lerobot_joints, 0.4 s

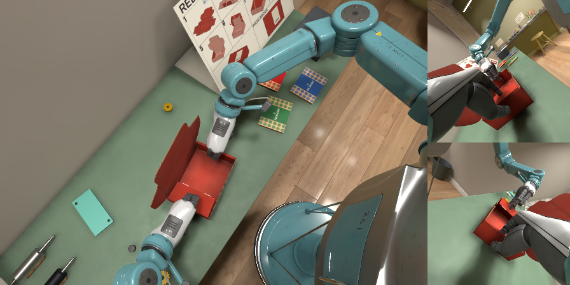R joints 85 43 -88 95 110 -48 -51, 500 -93 26, 1 14 -99, 3 99 14, 0, tips 15 41 123, 16 57 124, 7 46 63. L joints 57 36 -46 95 100 -66 -54, 497 73 59, 0 -36 -93, 0 93 -36, 17, tips 15 -24 125, 15 -69 125, 6 -43 74. Torso joints 222. Base. Camera 417 109 770, 13 -29 -95, -91 -42 0
{"right_j1.pos": 84.7, "right_j2.pos": 43.2, "right_j3.pos": -87.7, "right_j4.pos": 95.1, "right_j5.pos": 110.5, "right_j6.pos": -47.8, "right_j7.pos": -51.3, "right_grip.pos": 0, "right_thumb_x.pos": 15.1, "right_thumb_y.pos": 40.7, "right_thumb_z.pos": 123.1, "right_index_x.pos": 16.1, "right_index_y.pos": 56.5, "right_index_z.pos": 124.4, "right_middle_x.pos": 6.7, "right_middle_y.pos": 45.7, "right_middle_z.pos": 62.5, "left_j1.pos": 56.5, "left_j2.pos": 35.7, "left_j3.pos": -45.7, "left_j4.pos": 94.9, "left_j5.pos": 99.7, "left_j6.pos": -65.9, "left_j7.pos": -53.8, "left_grip.pos": 18, "left_thumb_x.pos": 15.0, "left_thumb_y.pos": -24.0, "left_thumb_z.pos": 124.6, "left_index_x.pos": 15.4, "left_index_y.pos": -68.9, "left_index_z.pos": 125.1, "left_middle_x.pos": 6.1, "left_middle_y.pos": -43.5, "left_middle_z.pos": 74.5, "t1.pos": 222.0, "forward.pos": 0.0, "left.pos": 0.0, "turn_left.pos": 0.0}

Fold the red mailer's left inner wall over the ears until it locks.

{"right_j1.pos": 83.5, "right_j2.pos": 42.9, "right_j3.pos": -88.2, "right_j4.pos": 94.4, "right_j5.pos": 110.5, "right_j6.pos": -47.6, "right_j7.pos": -52.2, "right_grip.pos": 0, "right_thumb_x.pos": 16.4, "right_thumb_y.pos": 53.2, "right_thumb_z.pos": 118.4, "right_index_x.pos": 17.8, "right_index_y.pos": 44.9, "right_index_z.pos": 120.0, "right_middle_x.pos": 6.6, "right_middle_y.pos": 44.7, "right_middle_z.pos": 63.8, "left_j1.pos": 63.8, "left_j2.pos": 32.7, "left_j3.pos": -53.4, "left_j4.pos": 95.0, "left_j5.pos": 88.7, "left_j6.pos": -71.0, "left_j7.pos": -43.2, "left_grip.pos": 18, "left_thumb_x.pos": 14.9, "left_thumb_y.pos": -24.0, "left_thumb_z.pos": 124.6, "left_index_x.pos": 15.2, "left_index_y.pos": -69.5, "left_index_z.pos": 125.2, "left_middle_x.pos": 6.0, "left_middle_y.pos": -43.4, "left_middle_z.pos": 74.6, "t1.pos": 221.3, "forward.pos": 0.0, "left.pos": 0.0, "turn_left.pos": 0.0}
